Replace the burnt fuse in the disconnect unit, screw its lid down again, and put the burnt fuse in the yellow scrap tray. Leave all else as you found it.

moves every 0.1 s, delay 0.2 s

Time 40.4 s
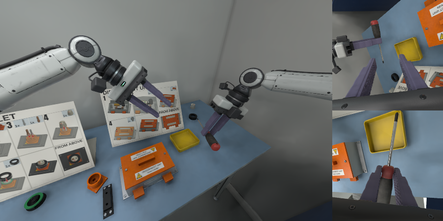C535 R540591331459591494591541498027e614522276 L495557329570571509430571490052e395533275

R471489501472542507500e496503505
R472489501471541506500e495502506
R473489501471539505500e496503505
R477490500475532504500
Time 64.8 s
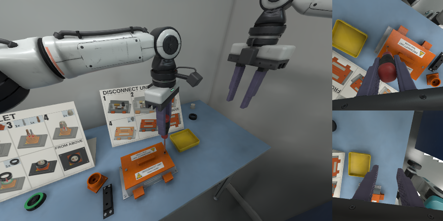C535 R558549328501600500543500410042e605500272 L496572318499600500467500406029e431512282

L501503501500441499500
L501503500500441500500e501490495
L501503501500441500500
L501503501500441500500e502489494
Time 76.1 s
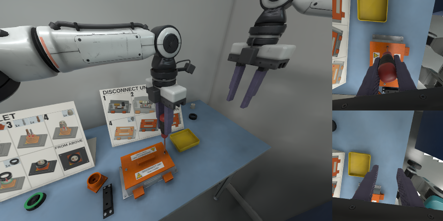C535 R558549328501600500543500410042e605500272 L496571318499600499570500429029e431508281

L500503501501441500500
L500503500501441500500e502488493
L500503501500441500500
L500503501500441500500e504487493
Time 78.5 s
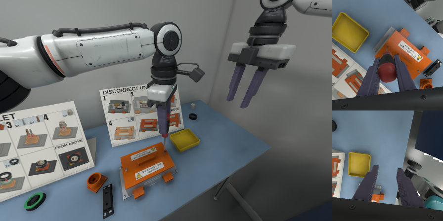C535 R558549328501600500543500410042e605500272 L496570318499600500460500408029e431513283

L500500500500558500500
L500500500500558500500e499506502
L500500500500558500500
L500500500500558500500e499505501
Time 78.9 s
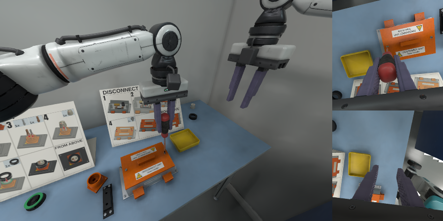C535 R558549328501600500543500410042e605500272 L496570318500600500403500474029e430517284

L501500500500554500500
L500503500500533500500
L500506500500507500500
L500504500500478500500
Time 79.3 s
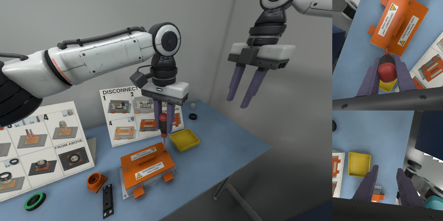C535 R558549328501600500543500410042e605500272 L496570318500600501418500557029e430519285

L500504500500456500500e498495498
L500503500500447500500e499493498
L500503500500445500500
L500503500500444500500e500495498
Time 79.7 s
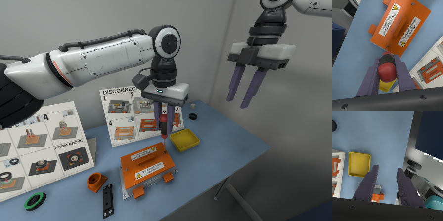C535 R558549328501600500543500410042e605500272 L496571318500600501406500535029e430519285

L500503500500444500500
L500503500500444499500e500495499
L501503500500444499500
L501503500500444499500e501492498
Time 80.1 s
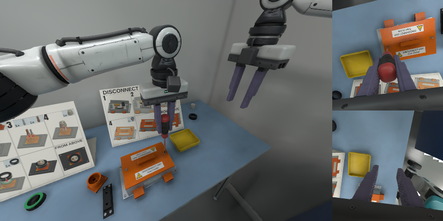C535 R558549328501600500543500410042e605500272 L496571318499600501411500454029e430516284

L501503500500444500500
L501503501500444499500e501492497
L501503501500445499500
L501503501500444499500
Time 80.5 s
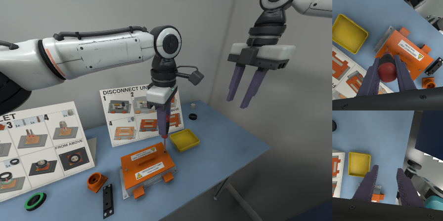C535 R558549328501600500543500410042e605500272 L496572318499600501476500403029e430513283

L501503501500444499500e500491497
L501503501500444499500
L501503501501444500500
L501503501501444500500e501490495
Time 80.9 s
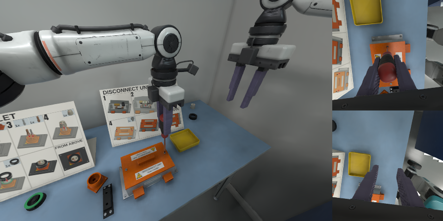C535 R558549328501600500543500410042e605500272 L496571318499600500557500418029e431510281

L500503501500444499500
L500503501500444499500e501489494
L500503501500445500500
L501503501501444500500
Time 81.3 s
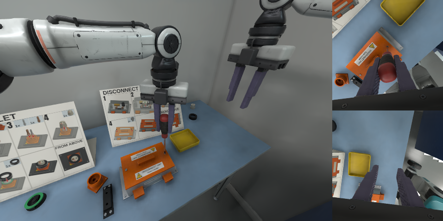C535 R558550328501600500543500410042e605500272 L496572318500600499599500488029e432506280

L500503501501448500500e503489494
L500503501500468500500
L500503501500488500500
hold
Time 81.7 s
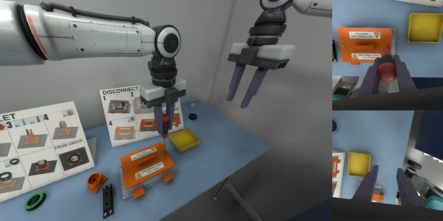C535 R558549328501600500543500410042e605500272 L496571318500600500577500564029e433501277

hold
L500503500500476500500
L500503500500453500500e504490494
L500503500500445500500
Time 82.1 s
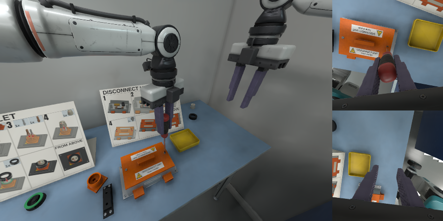C535 R558549328501600500543500410042e605500272 L496571318500600500570500572029e433500277

L500503500500448500500
L500503500500468500500e505492495
L500503500500489500500
hold
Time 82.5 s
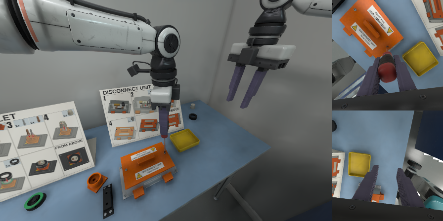C535 R558549328501600500543500410042e605500272 L496571318501600500503500600029e435496274

hold
L500496500
L500490500500502500500
L499484500500513500500
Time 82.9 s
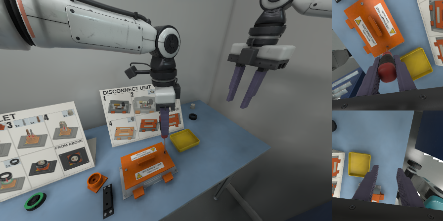C535 R558549328501600500543500410042e605500272 L496571318501600501493499600029e436495273

L497483499500526500500
L493487497500538500500e490502500
L489492495500546500500e486503501
L488496494500549501500e483506502
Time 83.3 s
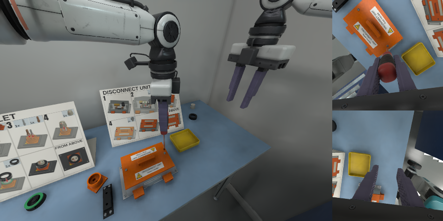C535 R558549328501600500543500410042e605500272 L495566318501600500514499599029e434495273

L487499493500549501500e482507503
L486500493500549500500e481508502
L486500494500550500500e481509502
L486500493500550500500e482510502
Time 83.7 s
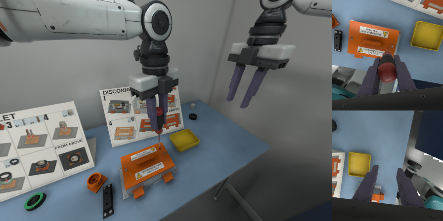C535 R558549328501600500543500410042e605500272 L490564315500600500577499564029e427497274

L486500493500549501500e483510502
L486500493500549501500e484510501
L486500493500550500500e484510501
L487500493500550500500e484511501
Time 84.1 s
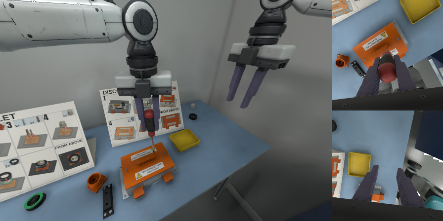C535 R558549328501600500543500410042e605500272 L484563312501600500600499493029e418501274

L486499493501550501500e485511500
L486500494501549501500e486511500
L487500494500549500500e486510499
L487500493500550500500e486510499
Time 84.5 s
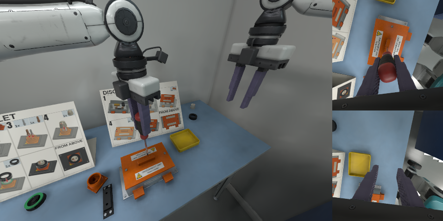C535 R558549328501600500543500410042e605500272 L478563309501600501567500426029e411506275

L486500493500550501500e487511499
L486500493500549501500e487511498
L486500493500549500500e488511498
L486500494500550500500e487511497
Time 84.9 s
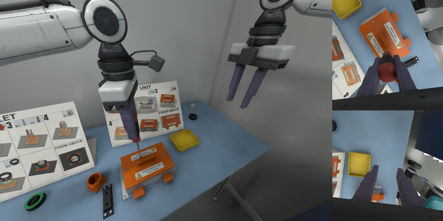C535 R558550328501600500543500410042e605500272 L472564306501600501497501400029e405511274

L487500493500550501500e487504494
L487500493500550501500e488499492
L487499493500550500500e487503493
L487501494500549500500e488501492
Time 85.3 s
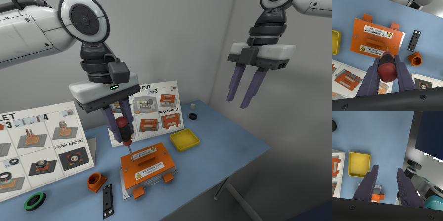C535 R558549328501600500543500410042e605500272 L465564303500600500428500430029e399514272

L489503495500549500500e490501493
L494506497501550500500e493508498
L498509499501548500500e496512502
L499509500500540501500
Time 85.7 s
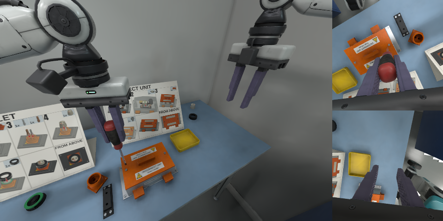C535 R558549328501600500543500410042e605500272 L460564301501600500400501499029e394515269

L500507501500529501500
L500504500500516500500
L500501500
hold
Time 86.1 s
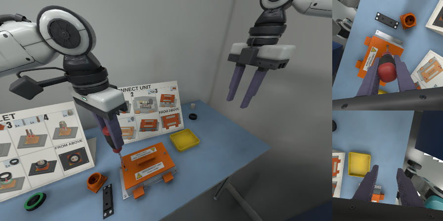C535 R558549328501600500543500410042e605500272 L459568301500600500417500556029e393520271

L500500500500500500500
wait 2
L500504500
L500508500
L500508500
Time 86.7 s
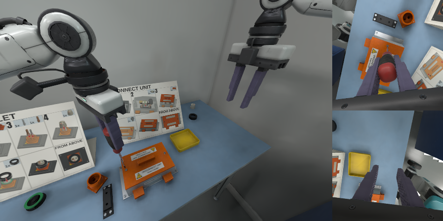C535 R558549328501600500543500410042e605500272 L459568301500600501420500560029e393520271

L501506500
L501505500
L500505500
L500504500
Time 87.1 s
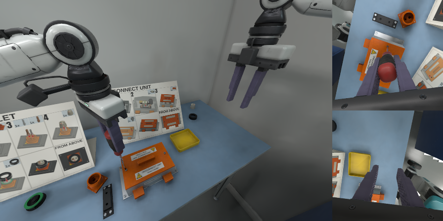C535 R558549328501600500543500410042e605500272 L459571301500600501420500560029e392522271

hold
hold
L500504500500476499500e498496497
L500504500500451499500e498492496
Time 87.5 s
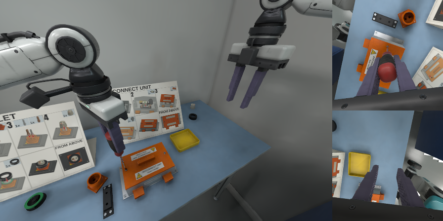C535 R558549328501600500543500410042e605500272 L459572301500600501420500560029e392523271

L500504500500442500500e499491496
L500504500500441500500e500492497
L500504500500441499500e500492497
L500504500500441499500e501491497
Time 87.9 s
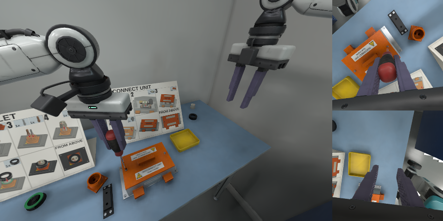C535 R558549328501600500543500410042e605500272 L459572301500600501400500495029e392519270

L501503500500441499500e501491497
L501503500500442500500
L501503500500442499500e501490496
L500503500500441499500
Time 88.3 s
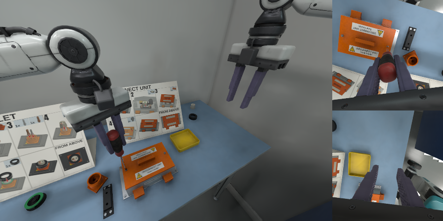C535 R558550328501600500543500410042e605500272 L459573301499600501442500418029e392515268

L501503500500441499500e501490495
L501503500500441499500
L501503500500441499500e502489495
L501503501500441499500
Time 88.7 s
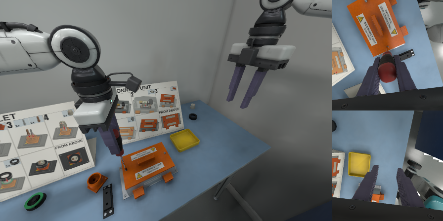C535 R558549328501600500543500410042e605500272 L459572301499600500527501404029e393510267

L501503501500441499500e502489494
L500503501500442499500
L500503501500442499500e502488493
L500503500500441499500
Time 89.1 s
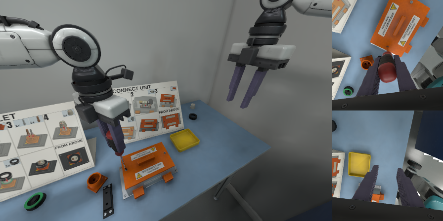C535 R558549328501600500543500410042e605500272 L459572301499600499592500462029e394505264

L501503500501441500500
L501503500500441500500e505485492
L500503501500441499500
L500503501500445499500
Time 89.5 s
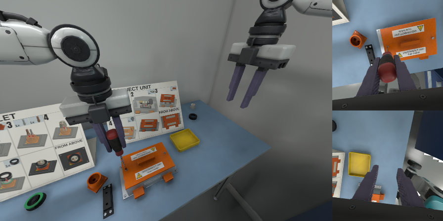C535 R558549328501600500543500410042e605500272 L459572300500600500588500548029e396499261

L500503500500466500500e505491495
hold
L500503500500498500500
hold
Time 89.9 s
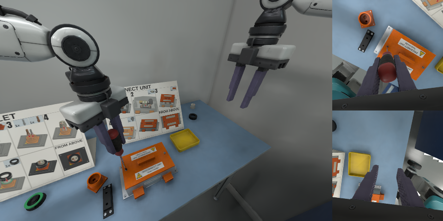C535 R558549328501600500543500410042e605500272 L459572301501600500542500591029e398494258

hold
L500500500
L500497500500504500500
L500496500500525500500
L500498500500547500500e494511506
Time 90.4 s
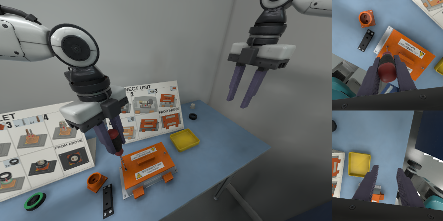C535 R558549328501600500543500410042e605500272 L459572300501600500542500591029e398493258

L500500500500556500500
L500500500500558500500
L500499500500558500500e496513507
L500499500500558500500
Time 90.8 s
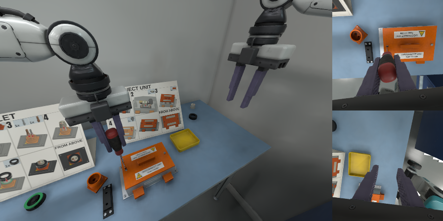C535 R558549328501600500543500410042e605500272 L459571300501600499591500542029e396498260

L500500500500558501500e498511507
L499501500500558501500
L500500500500558500500e498511506
L500500500500558500500
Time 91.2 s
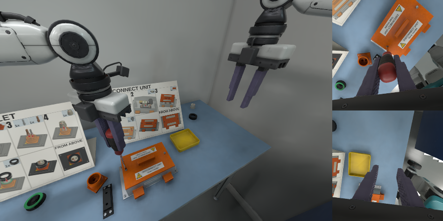C535 R558549328501600500543500410042e605500272 L459571300499600499589500455029e394504263

L500500500501558500500
L500500500501558500500e498510504
L500500500500557501500
L500500500500557501500
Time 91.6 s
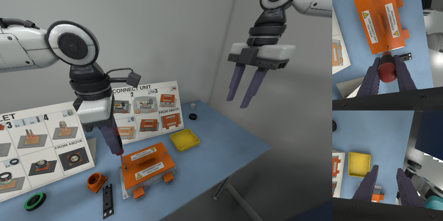C535 R558549328501600500543500410042e605500272 L459571300499600500521500402029e393510266

L500500500500558500500e498510503
L500500500500559500500
L500500500500558500500e498510503
L500500500500558500500
